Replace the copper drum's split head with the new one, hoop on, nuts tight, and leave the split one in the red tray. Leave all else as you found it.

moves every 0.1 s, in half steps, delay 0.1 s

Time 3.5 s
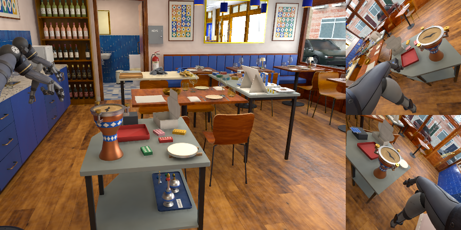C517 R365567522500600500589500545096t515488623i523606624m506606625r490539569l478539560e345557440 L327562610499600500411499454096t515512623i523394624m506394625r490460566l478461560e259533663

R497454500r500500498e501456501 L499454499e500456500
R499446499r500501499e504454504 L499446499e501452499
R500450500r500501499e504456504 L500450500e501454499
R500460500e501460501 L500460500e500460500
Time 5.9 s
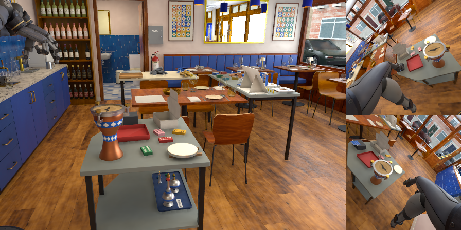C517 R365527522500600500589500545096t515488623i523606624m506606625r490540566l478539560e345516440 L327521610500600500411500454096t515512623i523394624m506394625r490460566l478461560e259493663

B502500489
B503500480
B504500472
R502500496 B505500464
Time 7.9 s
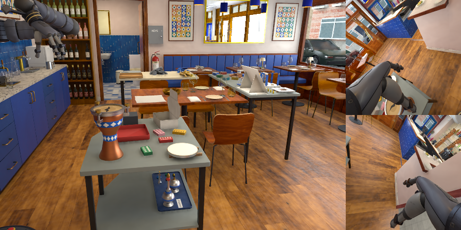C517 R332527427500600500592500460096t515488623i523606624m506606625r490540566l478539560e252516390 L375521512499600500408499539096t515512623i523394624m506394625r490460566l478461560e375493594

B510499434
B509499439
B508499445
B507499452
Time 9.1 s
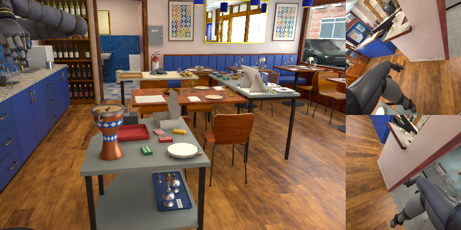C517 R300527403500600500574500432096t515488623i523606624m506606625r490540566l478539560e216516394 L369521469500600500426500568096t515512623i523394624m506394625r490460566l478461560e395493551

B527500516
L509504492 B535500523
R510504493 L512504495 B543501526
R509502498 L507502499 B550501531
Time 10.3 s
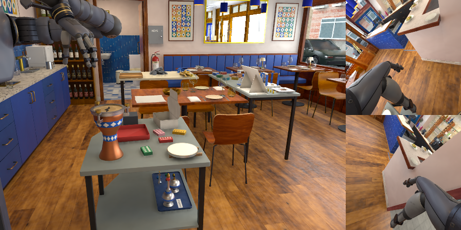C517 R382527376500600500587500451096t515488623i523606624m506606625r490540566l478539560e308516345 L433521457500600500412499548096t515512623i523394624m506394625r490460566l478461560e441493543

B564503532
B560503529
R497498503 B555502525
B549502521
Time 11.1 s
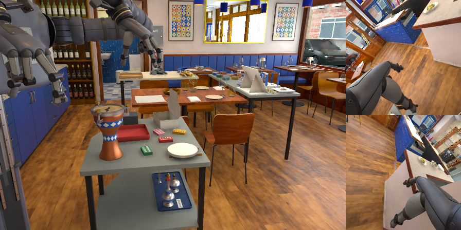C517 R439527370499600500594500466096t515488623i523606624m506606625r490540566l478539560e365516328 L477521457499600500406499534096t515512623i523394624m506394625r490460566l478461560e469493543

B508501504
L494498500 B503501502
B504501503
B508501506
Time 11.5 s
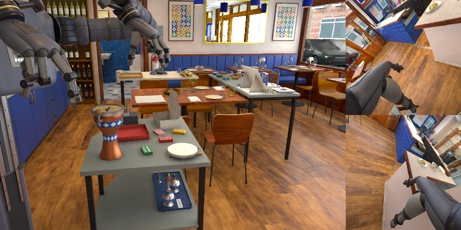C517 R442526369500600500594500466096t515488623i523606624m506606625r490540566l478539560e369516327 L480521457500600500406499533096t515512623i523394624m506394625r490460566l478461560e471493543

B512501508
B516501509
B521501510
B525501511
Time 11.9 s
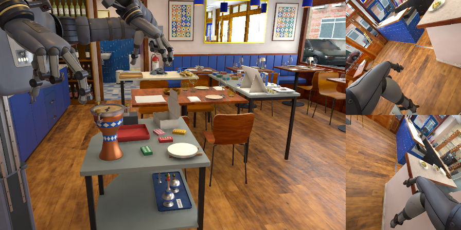C517 R450526370500600500595500469096t515488623i523606624m506606625r490540566l478539560e380516326 L485521459500600500405500530096t515512623i523394624m506394625r490460566l478461560e475493545

B528501512
B531501513
B535501515
B538501518
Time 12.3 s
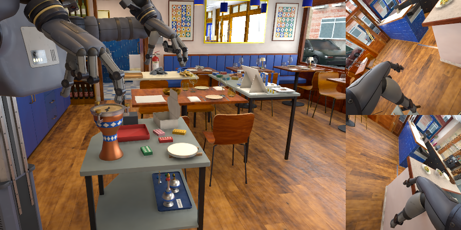C517 R467526371500600500597500474096t515488623i523606624m506606625r490540566l478539560e400516323 L497521462500600500403500525096t515512623i523394624m506394625r490460566l478461560e483493547

B542501520
R504502502 B545501522
L501500501 B548501523
B551501526
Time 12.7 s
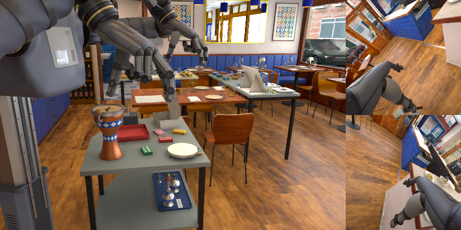C517 R491526374500600500598500481096t515488623i523606624m506606625r490540566l478539560e429516321 L515521466500600500402500518096t515512623i523394624m506394625r490460566l478461560e495493550

B554501528
B556501530
B559501531
B562502534
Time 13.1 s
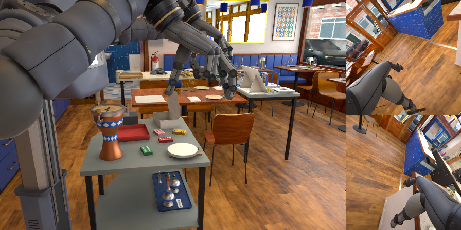C517 R522526380500600500600500490096t515488623i523606624m506606625r490540566l478539560e466516321 L537521474500600500400500510096t515512623i523394624m506394625r490460566l478461560e510493556

B564502536
R503500503 B565502536
B567502536
B569502539
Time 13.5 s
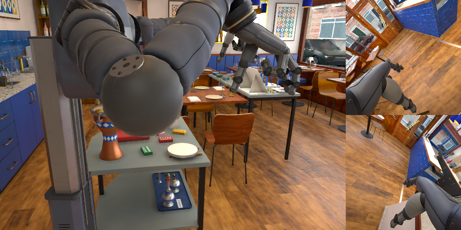C517 R553526389500600500600500500096t515488623i523606624m506606625r490540566l478539560e497516324 L559521484500600500400500500096t515512623i523394624m506394625r490460566l478461560e522493562

B571502540
B572503541
B573503543
B574503542
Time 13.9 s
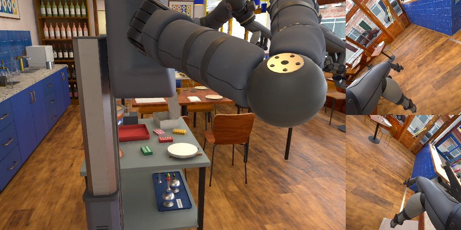C517 R595526407500600500599500514096t515488623i523606624m506606625r490540566l478539560e555516337 L588521501500600500401500486096t515512623i523394624m506394625r490460566l478461560e543493576

B575503541
B575503542
B575503542
B575503542
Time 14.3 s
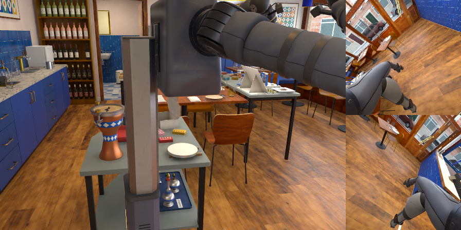C517 R632526429500600500597500526096t515488623i523606624m506606625r490540566l478539560e601516355 L612521522500600500404500474096t515512623i523394624m506394625r490460566l478461560e559493589

B575503542
B574503542
B574503542
L497500503 B574503541
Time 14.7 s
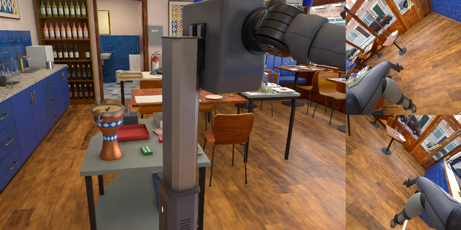C517 R665527455500600500592500538096t515488623i523606624m506606625r490540566l478539560e644516378 L634521545499600500408499461096t515512623i523394624m506394625r490460566l478461560e572493605

B573503540
B571503540
B569503539
B568503537
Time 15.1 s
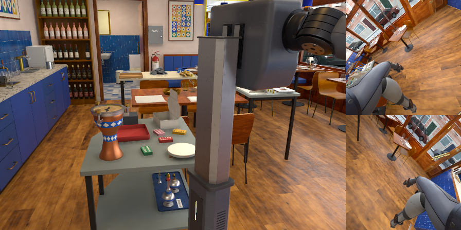C517 R695527485500600500587500550096t515488623i523606624m506606625r490540566l478539560e683516405 L653521570499600500413499450096t515512623i523394624m506394625r490460566l478461560e583493622

B566503536
B565503535
B562502533
B560502530
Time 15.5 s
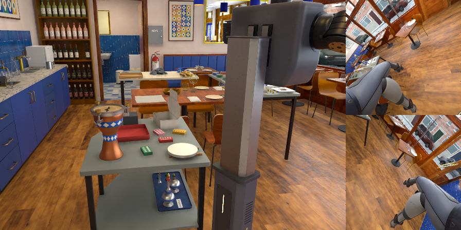C517 R718526515500600500580500559096t515488623i523606624m506606625r490540566l478539560e715516434 L666521595500600500420500440096t515512623i523394624m506394625r490460566l478461560e591493638

B557502530
B555502529
B552502527
B550501525
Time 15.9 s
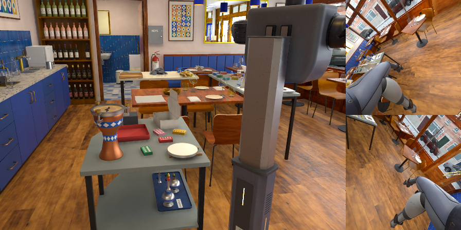C517 R735527543500600500574500567096t515488623i523606624m506606625r490540566l478539560e739516462 L675521618500600500426499433096t515512623i523394624m506394625r490460566l478461560e596493653

B546501523
B543501521
B540501521
L497498497 B536501518
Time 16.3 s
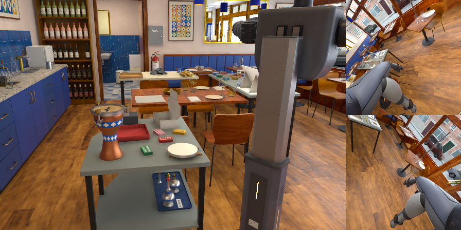C517 R746527567500600500569500572096t515488623i523606624m506606625r490540566l478539560e757516485 L681521636500600500431499427096t515512623i523394624m506394625r490460566l478461560e600493664

R497498497 L500498497 B532500516
B529500513
B526500512
B522500512
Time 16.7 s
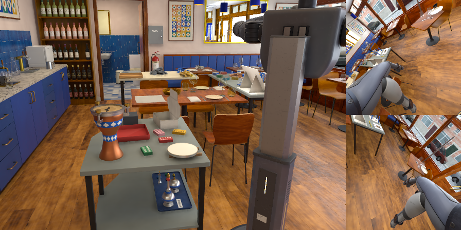C517 R753526581500600500566500576096t515488623i523606624m506606625r490540566l478539560e765516497 L685521648500600500435499424096t515512623i523394624m506394625r490460566l478461560e602493671

B518500509
B514500508
B510500506
B506500505
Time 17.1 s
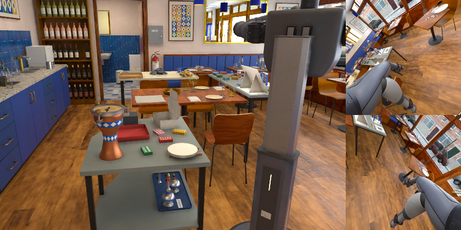C517 R757527592500600500563500577096t515488623i523606624m506606625r490540566l478539560e772516508 L687521656500600500437499422096t515512623i523394624m506394625r490460566l478461560e604493677

hold
hold
hold
B501500501
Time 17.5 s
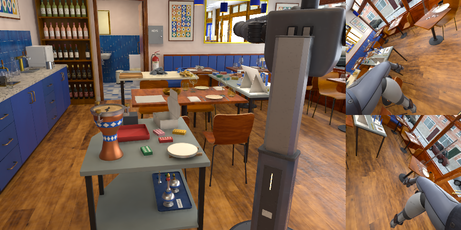C517 R757526592500600500563500578096t515488623i523606624m506606625r490540566l478539560e773516509 L687521657500600500437500422096t515512623i523394624m506394625r490460566l478461560e603493677

B502500503
B505500507
B507500513
B510500517
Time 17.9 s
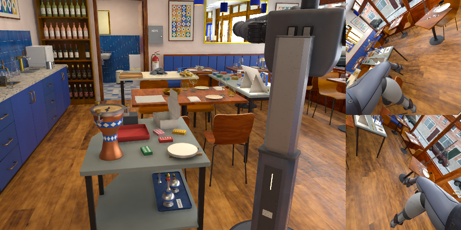C517 R757526595500600500562500579096t515488623i523606624m506606625r490540566l478539560e775516513 L686521658500600500439500421096t515512623i523394624m506394625r490460566l478461560e602493678

B512500520
B514500524
R500500503 B516500528
L499500501 B519501533
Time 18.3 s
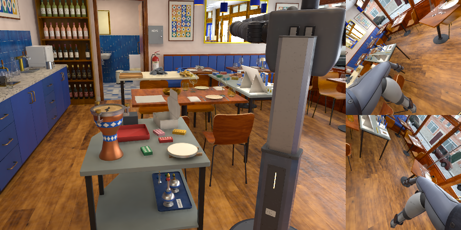C517 R757526605500600500557500582096t515488623i523606624m506606625r490540566l478539560e779516523 L683521665500600500443500418096t515512623i523394624m506394625r490460566l478461560e598493679

B522501537
B524501539
R498500504 B525501542
B527501547
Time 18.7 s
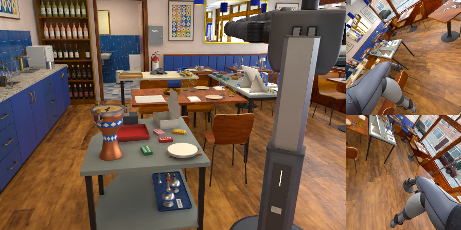C517 R755526626500600500548500588096t515488623i523606624m506606625r490540566l478539560e785516547 L674521676500600500452500412096t515512623i523394624m506394625r490460566l478461560e588493681

B530501551
B532502555
B533502559
B535502561
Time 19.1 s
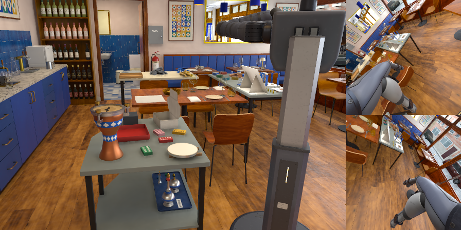C517 R747526657500600500531500595096t515488623i523606624m506606625r490540566l478539560e791516590 L659521692500600500469500405096t515512623i523394624m506394625r490460566l478461560e571493682

R497500503 L496500501 B537502563
L497500500 B539502567
B540503570
B541503573
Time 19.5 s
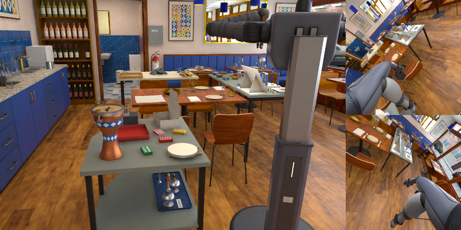C517 R733526690500600500513500599096t515488623i523606624m506606625r490540566l478539560e789516633 L639521707500600500488500401096t515512623i523394624m506394625r490460566l478461560e555493680

B543503575
B544503576
B545504579
L497500500 B546504581
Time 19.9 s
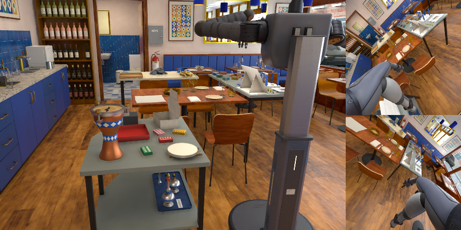C517 R708526723500600500490500599096t515488623i523606624m506606625r490540566l478539560e775516682 L613521719500600500511500401096t515512623i523394624m506394625r490460566l478461560e536493672

B547504581
B548504582
B549504584
B549505585
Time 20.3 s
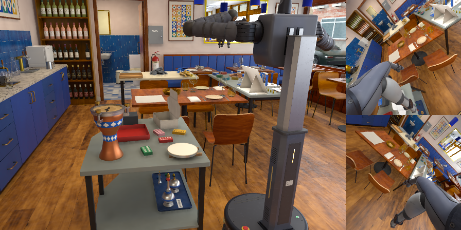C517 R672526752500600500465500594096t515488623i523606624m506606625r490540566l478539560e747516729 L581521724500600500535500406096t515512623i523394624m506394625r490460566l478461560e519493661

R496500498 B549505586
B550505585
B550505585
B550505586
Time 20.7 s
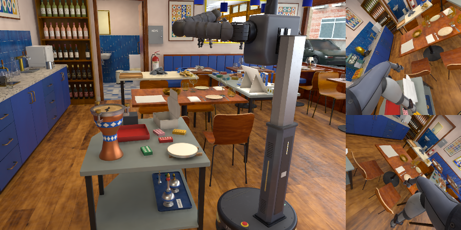C517 R628527772500600500442500581096t515488623i523606624m506606625r490540566l478539560e706516770 L548521721500600500559500419096t515512623i523394624m506394625r490460566l478461560e504493643

B550505585
B550505584
B550505584
B549505583
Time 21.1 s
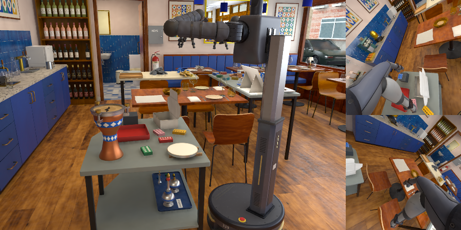C517 R580527780500600500422500563096t515488623i523606624m506606625r490540566l478539560e656516798 L516521710500600500578499438096t515512623i523394624m506394625r490460566l478461560e495493623

B548505581
B548504579
B547504577
B546504577
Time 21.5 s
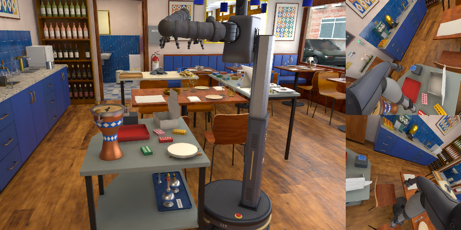C517 R532527775500600500409500541096t515488623i523606624m506606625r490540566l478539560e602516812 L489521690500600500591500460096t515512623i523394624m506394625r490460566l478461560e491493601

R501498499 B545504576
B545504572
B543503570
B542503567
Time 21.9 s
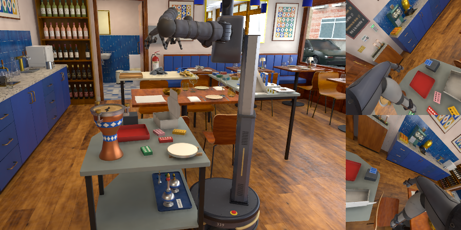C517 R491526759500600500401500517096t515488623i523606624m506606625r490540566l478539560e550516812 L469521666500600500599500483096t515512623i523394624m506394625r490460566l478461560e493493581

B540503566
B539503564
B538502560
B536502557
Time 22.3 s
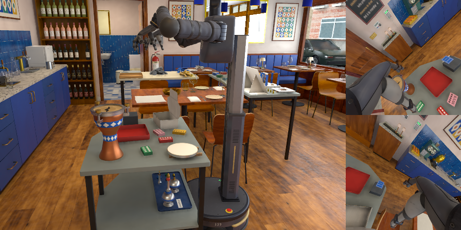C517 R458526737500600500400500496096t515488623i523606624m506606625r490540566l478539560e505516802 L457521642501600500600499505096t515512623i523394624m506394625r490460566l478461560e498493564

B534502556
B532502553
B531501548
B529501545
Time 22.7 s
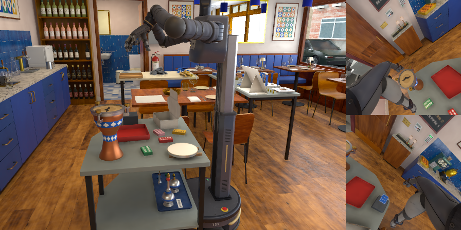C517 R435526714500600500403500478096t515488623i523606624m506606625r490540566l478539560e470516787 L451521620501600500597499523096t515512623i523394624m506394625r490460566l478461560e505493551

R503500503 B526501543
B524501540
L503498503 B522501536
B521501533
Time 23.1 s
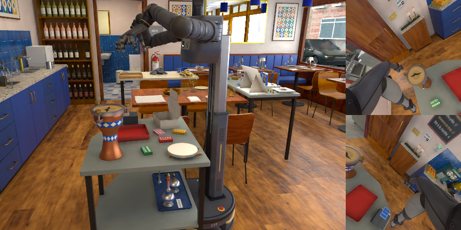C517 R420527694500600500406500465096t515488623i523606624m506606625r490540566l478539560e447516772 L448521603500600500593499536096t515512623i523394624m506394625r490460566l478461560e511493542

L501500501 B518500529
B516500525
B513500523
R503498503 B511500521
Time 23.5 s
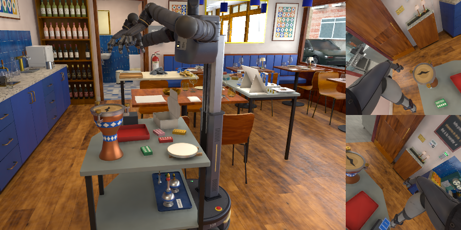C517 R412527680500600500410500457096t515488623i523606624m506606625r490540566l478539560e432516761 L448521592500600500590499544096t515512623i523394624m506394625r490460566l478461560e515493537

B509500516
L501498501 B507500513
B504500509
hold
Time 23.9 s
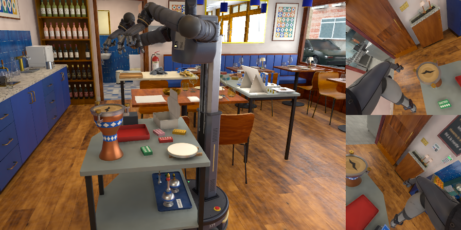C517 R409526673500600500412500453096t515488623i523606624m506606625r490540566l478539560e427516756 L448521587500600500588500547096t515512623i523394624m506394625r490460566l478461560e517493535

hold
hold
B500500500
R503502494497500497500
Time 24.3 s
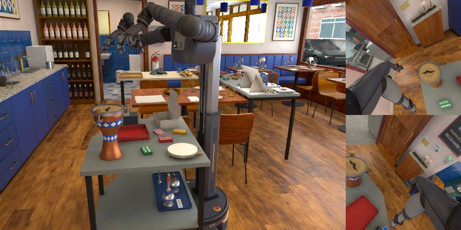C517 R409526673500600500412500453096t515488623i523606624m506606625r490540566l478539560e426516755 L448521586500600500588500548096t515512623i523394624m506394625r490460566l478461560e517493535

R503506486496498493500
R508510476492496488500e497502494
R516512470487496482500e499502496
R522512461483498475500e497506494
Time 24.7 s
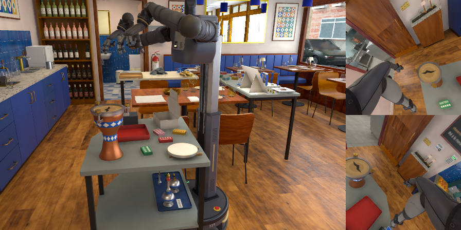C517 R410528669507600496413504451096t515488623i523606624m506606625r490540566l478539560e426517754 L448521586500600500588500548096t515512623i523394624m506394625r490460566l478461560e517493535

R529514452479496468500e496508490
R532512443475496463500e496510490
R537508437471500456500e496512487
R541504433470502449500e495514486
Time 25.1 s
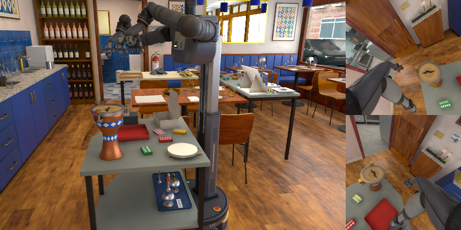C517 R416530659527595482416514448096t515488623i523606624m506606625r490540566l478539560e425518753 L448521586500600500588500548096t515512623i523394624m506394625r490460566l478461560e517493535

R543496428467504440500e495514483
R542484424465508435500e495516483
R538474422464514428500e496516484
R526464422464518419500e497520481
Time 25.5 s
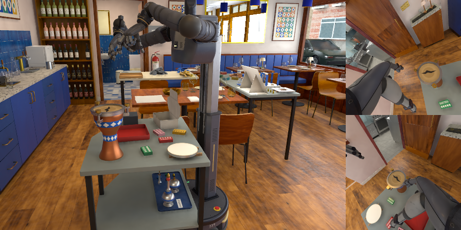C517 R428527640565563458427539444096t515488623i523606624m506606625r490540566l478539560e424522747 L448521586500600500588500548096t515512623i523394624m506394625r490460566l478461560e517493535

R511454423465522411500e495518477
R489450423466528404500e497522476
R462450426469534398500e498524474
R435458432474538394500e498524474
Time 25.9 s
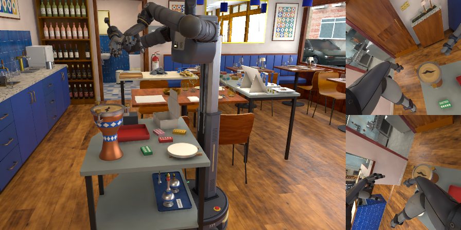C517 R429515623577498436453566441096t515488623i523606624m506606625r490540566l478539560e423527742 L448521586500600500588500548096t515512623i523394624m506394625r490460566l478461560e517493535

R409472439477542388500e498524472
R392490447478544387500e500524473
R392508455481546393500e501522475
R405522464483544399500e501520475
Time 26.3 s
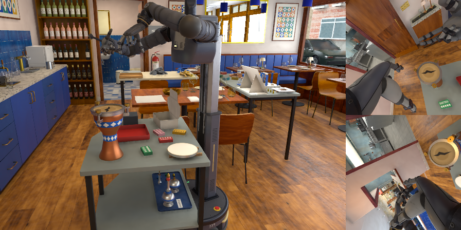C517 R407508610527440425495577437096t515488623i523606624m506606625r490540566l478539560e422532736 L448521586500600500588500548096t515512623i523394624m506394625r490460566l478461560e517493535

R431528471484540409500e501518475
R459536475490536420500
R488546478498532426500e501512480
R509562483506528429500
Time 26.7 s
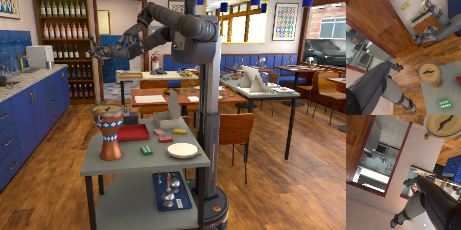C517 R391515604463436433522564427096t515488623i523606624m506606625r490540566l478539560e423535730 L448521586500600500588500548096t515512623i523394624m506394625r490460566l478461560e517493535

R525586486517526433500e501512480
R533600492526524433500e501512477
R531610499533524432500e500512473
R508608506536528432500e497508464
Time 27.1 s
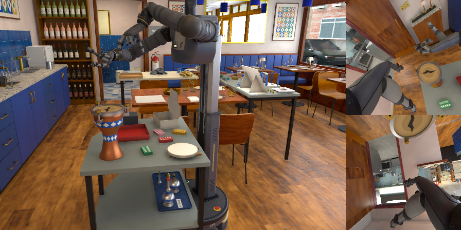C517 R395535601427474437540558429096t515488623i523606624m506606625r490540566l478539560e423538726 L448521586500600500588500548096t515512623i523394624m506394625r490460566l478461560e517493535

R470594509534536431500e495504453
R430570509527546429500e493498442
R419550512520548430500e492494437
R432538511514544433500e494494440
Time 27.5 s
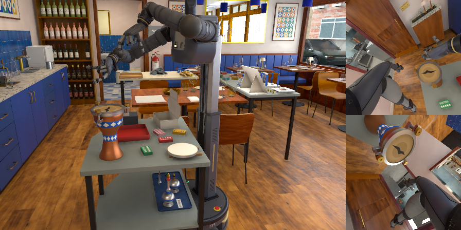C517 R385556604412528461548551428096t515488623i523606624m506606625r490540566l478539560e422538714 L448521586500600500588500548096t515512623i523394624m506394625r490460566l478461560e517493535

R456530511511540435500e497494443
R480524508510534437500e498492445
R497520506509528438500e500490449
R510512502507524439500e501490453
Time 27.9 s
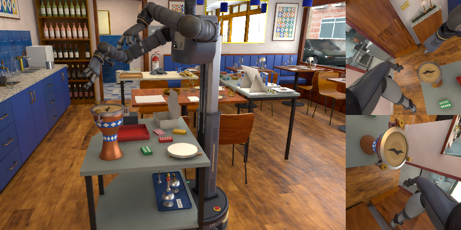C517 R378564607430570488547534419096t515488623i523606624m506606625r490540566l478539560e421537703 L448521586500600500588500548096t515512623i523394624m506394625r490460566l478461560e517493535

R520506498505518444500e502490458
R526502496504514448500e502492460
R530498494504510451500
R533494494502508455500
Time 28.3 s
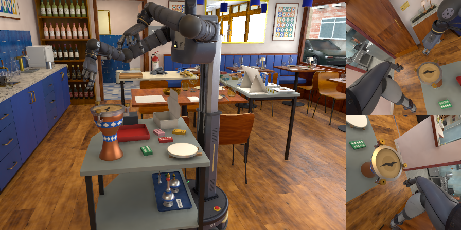C517 R384566607464593498547517413096t515488623i523606624m506606625r490540566l478539560e422535694 L448521586500600500588500548096t515512623i523394624m506394625r490460566l478461560e517493535

R530490494502504460500
R526490496501502469500
R523490495501502475500
R519492497501502480500
